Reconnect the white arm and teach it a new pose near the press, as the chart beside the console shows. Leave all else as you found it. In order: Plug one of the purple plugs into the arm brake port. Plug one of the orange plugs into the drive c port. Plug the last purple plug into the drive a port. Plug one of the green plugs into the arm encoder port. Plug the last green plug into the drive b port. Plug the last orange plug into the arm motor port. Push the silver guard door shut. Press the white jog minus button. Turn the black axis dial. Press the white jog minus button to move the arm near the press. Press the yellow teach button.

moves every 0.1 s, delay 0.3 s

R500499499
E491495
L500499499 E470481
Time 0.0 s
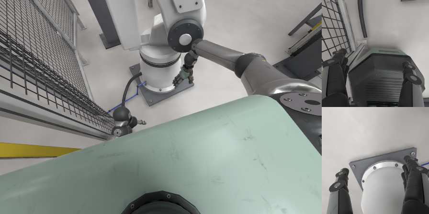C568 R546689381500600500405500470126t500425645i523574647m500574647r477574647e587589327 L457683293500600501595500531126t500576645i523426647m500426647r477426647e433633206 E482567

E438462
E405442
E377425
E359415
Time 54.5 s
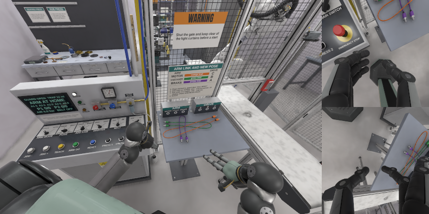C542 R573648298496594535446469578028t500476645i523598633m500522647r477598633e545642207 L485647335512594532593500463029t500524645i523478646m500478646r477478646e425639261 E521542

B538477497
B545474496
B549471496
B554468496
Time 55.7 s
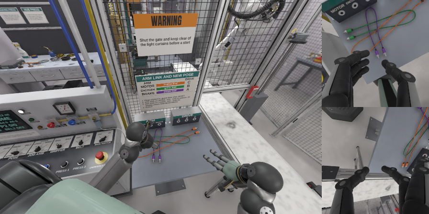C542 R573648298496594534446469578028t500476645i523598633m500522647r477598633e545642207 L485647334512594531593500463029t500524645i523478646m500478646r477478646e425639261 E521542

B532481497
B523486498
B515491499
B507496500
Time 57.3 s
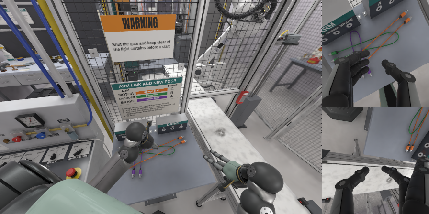C542 R573648298496594535446469578028t500476645i523598633m500522647r477598633e545642207 L485647334512594532593500463029t500524645i523478646m500478646r477478646e425639261 E521542

R501494507502500497500
R502492511503499495500
R502489515504498494500
R502486518506498492500
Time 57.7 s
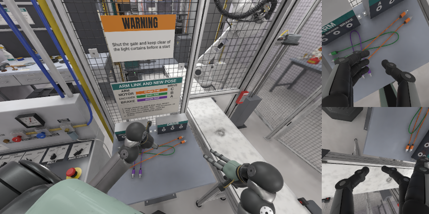C542 R574648299497594535446469578028t500476645i523598633m500522647r477598633e546642208 L485647335512594532593500463029t500524645i523478646m500478646r477478646e425639261 E521542

R501483522507499491500e523501510
R500480524508498490500
R499478526509497490500
R497478527510496489500e535497515
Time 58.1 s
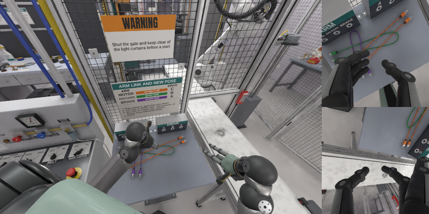C542 R575643305505591540441470575028t500476645i523598633m500522647r477598633e554643210 L485647335512594532593500463029t500524645i523478646m500478646r477478646e425639261 E521542

R495478527511496488500e538495516
R494479525511495488500e541491516
R493481524511494489500e544488516
R492484521511494489500e546484516
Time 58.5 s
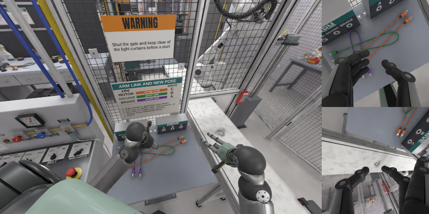C542 R574634317518584552434471569028t500476645i523598633m500522647r477598633e568642217 L485647334512594532593500463029t500524645i523478646m500478646r477478646e425639261 E521542

R493490517510493490500e547480515
R494494515509492490500e549474515
R492495513508491492500e544471516
R486492512508489495500e538469519
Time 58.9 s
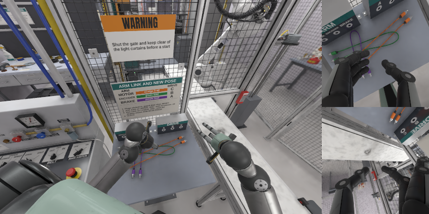C542 R572626328527570566424474559028t500476645i523598633m500522647r477598633e588636225 L485647334512594532593500463029t500524645i523478646m500478646r477478646e425639261 E521542

R481491510507488497500e531470520
R481494507505488498500e528469520
R484499503503488498500e525466518
R486502500500488499500e525465517
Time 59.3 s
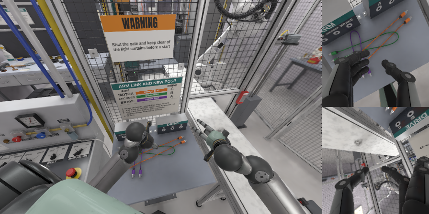C542 R568623335526557578414477545028t500476645i523598633m500522647r477598633e609623233 L485647334512594532593500463029t500524645i523478646m500478646r477478646e425639261 E521542

R489505498498488499500e522464513
R495509495496489499500e522461510
R503513491494491499500e521460508
R511514488492494498500e519459506
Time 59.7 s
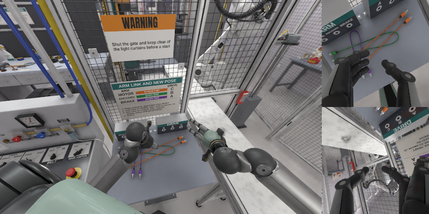C542 R560622337514552584407479528028t500476645i523598633m500522647r477598633e621608241 L485647334512594532593500463029t500524645i523478646m500478646r477478646e425639261 E521542

R518515486490497498500e516461504
R524515484489500499500e515461501
R528515482488501499500e514462498
R526513480488501498500e511464499
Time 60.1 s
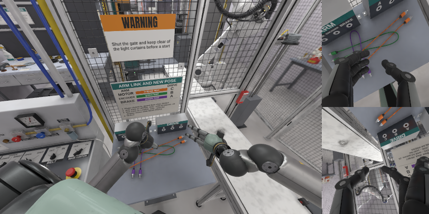C542 R561627334504558581403483518028t500476645i523598633m500522647r477598633e630590245 L485647334512594532593500463029t500524645i523478646m500478646r477478646e425639261 E521542

R522511479488500498500e509466499
R519509478488500499500e507469497
R518507478488501499500e505472498
R519506477488502499500e504472497
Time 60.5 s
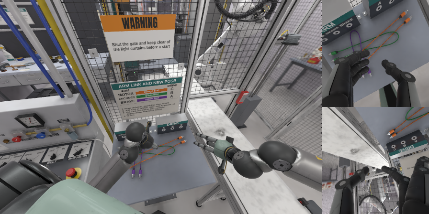C542 R572634327506571570403488520028t500476645i523598633m500522647r477598633e636575244 L485647334512594532593500463029t500524645i523478646m500478646r477478646e425639261 E521542

R519505478488502500500e504473495
R519503478489503500500e503476494
R519502478490504500500e504481493
R517501479491504500500e502481492
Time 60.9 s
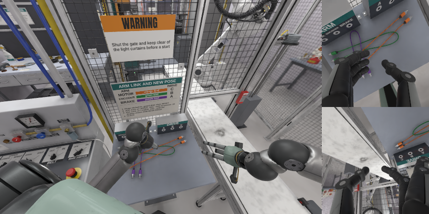C542 R581638317508582557403493523028t500476645i523598633m500522647r477598633e639562242 L485647334512594532593500463029t500524645i523478646m500478646r477478646e425639261 E521542

R515501481492505500500e501484495
R513500483493504500500e501488495
R511500485494504500500e500489497
R509499488495504500500e500489497
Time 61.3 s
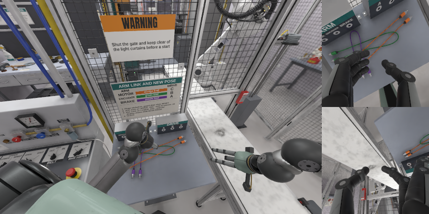C542 R589639307510589544404496529028t500476645i523598633m500522647r477598633e640552238 L485647334512594532593500463029t500524645i523478646m500478646r477478646e425639261 E521542

R506499490496503500500e500492498
R504499492497502500500e500497499
R502499495e500498499
R501499497
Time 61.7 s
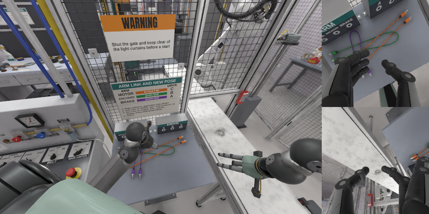C542 R594640301512593535406499535028t500476645i523598633m500522647r477598633e641547236 L485647334512594532593500463029t500524645i523478646m500478646r477478646e425639261 E521542

hold
hold
hold
Lt500503501i500494502m500496501r500494502
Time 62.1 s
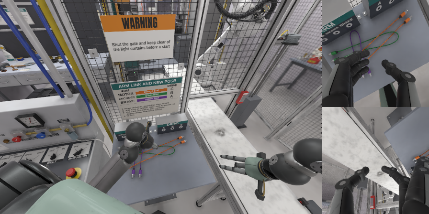C542 R596640299512594532407500537028t500476645i523598633m500522647r477598633e641546234 L485647334512594532593500463029t500524645i523478646m500478646r477478646e425639261 E521542

Lt500517504i500474504m500483504r500474504
Lt500532504i500449499m500465504r500449499
Lt500545500i500439489m500456500r500439489
Lt500536497i500451484m500465496r500451484
hold
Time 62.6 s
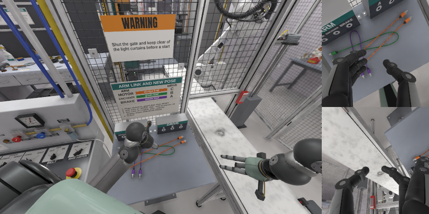C542 R596640299512594532407500537028t500476645i523598633m500522647r477598633e641546234 L485647334512594532593500463046t500532648i523463650m500468649r477463650e425639261 E521542

Lt500514495i500487491m500492497r500487491
Lt500508497i500489492r500489492
Lt500504498m500499499
Lt500498499m500504500
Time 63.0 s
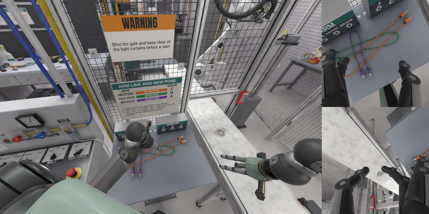C542 R596640299512594532407500537028t500476645i523598633m500522647r477598633e641546234 L485647334512594532593500463124t500570647i523406636m500428647r477406636e425639261 E521542

Lt500493500m500507500
Lt500490500m500510500
Lt500489500m500510500
Lt500490500m500510500
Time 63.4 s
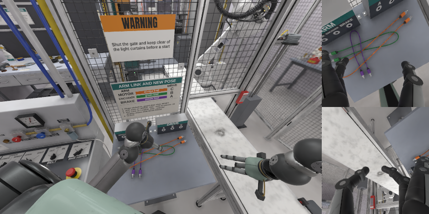C542 R596640299512594532407500537028t500476645i523598633m500522647r477598633e641546234 L485647334512594532593500463126t500573645i523398629m500429647r477398629e425639261 E521542

Lt500492500m500510500
Lt500494500m500511500
Lt500494500m500512500
Lt500494500m500512500
